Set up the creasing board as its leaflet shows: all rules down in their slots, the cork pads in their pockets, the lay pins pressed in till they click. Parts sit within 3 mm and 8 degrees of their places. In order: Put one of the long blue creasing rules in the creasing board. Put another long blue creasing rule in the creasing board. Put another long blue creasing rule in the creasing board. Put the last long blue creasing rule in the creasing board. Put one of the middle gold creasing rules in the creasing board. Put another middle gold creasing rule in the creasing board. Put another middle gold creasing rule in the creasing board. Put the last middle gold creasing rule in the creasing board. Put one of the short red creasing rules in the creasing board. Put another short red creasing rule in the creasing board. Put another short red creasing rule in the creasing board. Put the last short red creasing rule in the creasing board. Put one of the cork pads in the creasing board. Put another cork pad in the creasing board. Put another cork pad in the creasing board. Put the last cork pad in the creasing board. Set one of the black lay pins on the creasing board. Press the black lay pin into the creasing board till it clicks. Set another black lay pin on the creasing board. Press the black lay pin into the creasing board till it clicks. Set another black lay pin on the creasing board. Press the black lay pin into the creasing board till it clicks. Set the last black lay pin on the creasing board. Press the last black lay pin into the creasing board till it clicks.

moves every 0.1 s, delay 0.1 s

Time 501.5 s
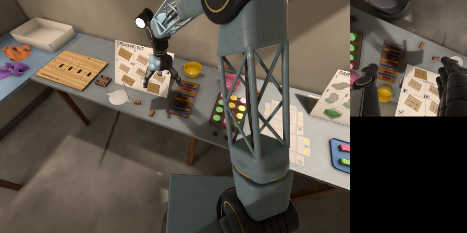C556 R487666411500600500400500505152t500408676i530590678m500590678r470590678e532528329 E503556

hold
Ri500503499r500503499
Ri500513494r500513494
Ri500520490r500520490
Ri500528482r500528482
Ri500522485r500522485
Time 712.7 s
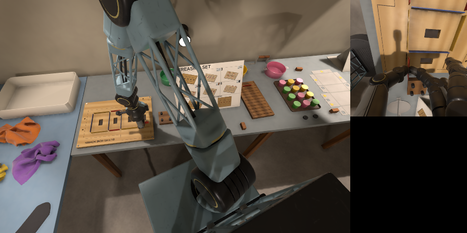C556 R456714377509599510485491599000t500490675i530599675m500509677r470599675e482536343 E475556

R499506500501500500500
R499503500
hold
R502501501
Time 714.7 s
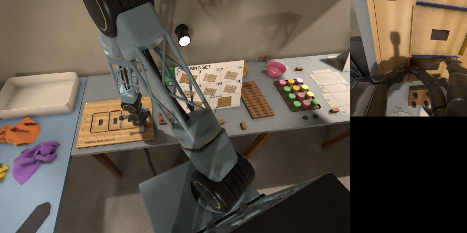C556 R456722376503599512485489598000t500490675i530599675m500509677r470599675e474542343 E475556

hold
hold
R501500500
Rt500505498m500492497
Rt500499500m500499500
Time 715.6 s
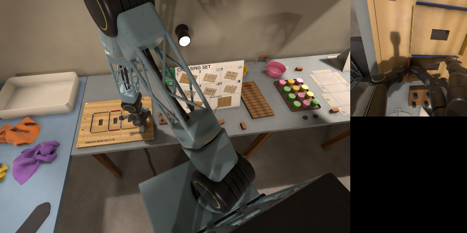C556 R457722376503599512485489598000t500488675i530599675m500511678r470599675e474542344 E475556

Rt500494500i500502499m500504499r500502499
Rt500492500i500513492m500506500r500513492
Rt500491501i500516490r500519488
Rt500492501i500515490m500503501r500518487
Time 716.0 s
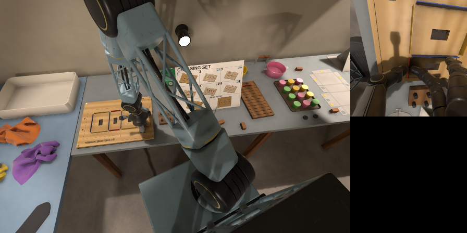C556 R457722376503599512485489598005t500485675i530602673m500514677r470602673e474542344 E475556

R499497500t500493501i500514490r500512491
R500492500t500494501i500511491r500508493
R502484501500501500500t500502501i500508493m500497500r500506495
R507477502m500496500
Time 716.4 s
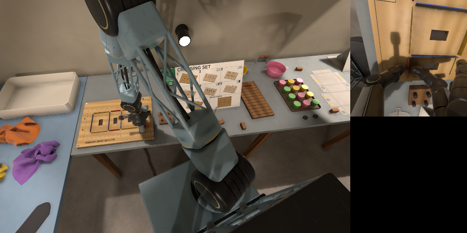C556 R456721376503599512485489598016t500478676i530620661m500517678r470621660e476541343 E475556

R513469503500504500500t500505500i500502498e534476496
R522461504500510500500t500501500m500499500e544471493
R530457507500514501500t500505499i500499501m500494498r500499501e549469490
R537459508499517501500t500502500i500501500m500499500r500500499
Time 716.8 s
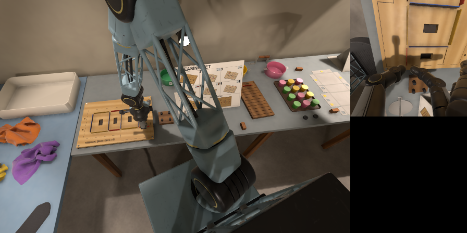C556 R461709377504599512492488599009t500481676i530624657m500514678r470625657e488531341 E475556

R542463509499518500500t500503499m500497499r500499500
R545467510499518500500t500501500m500502501r500501499
R547468510499518500500
R547470510499519500500
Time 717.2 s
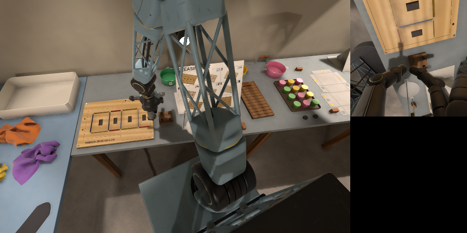C556 R478693380505599511516489598004t500484676i530624658m500511677r470624657e507520335 E475556

R547471510499520500500i500502498
R546471510499520500500m500501500
R546472510499519500500
R546475510499519500500i500503497
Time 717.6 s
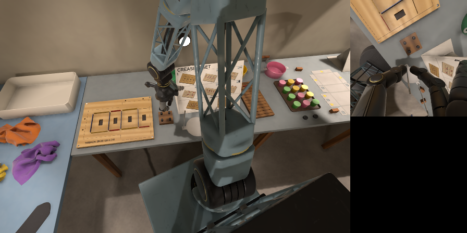C556 R497681384507599508543490590006t500484676i530623659m500513678r470625657e521513326 E475556

R545477510499519500500
R545479510499519500500
R546480509500519499500
R546483508500519499500
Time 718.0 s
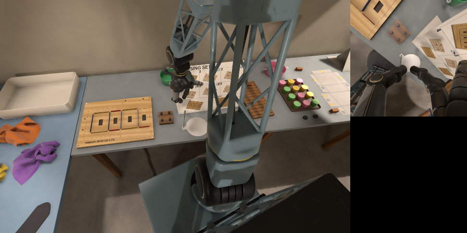C556 R515671388508600505566491575006t500484676i530623659m500514678r470625657e530509319 E475556

R546484508500519500500
R547486508499519500500e515498495
R547488509500519500500
R547490508500519500500
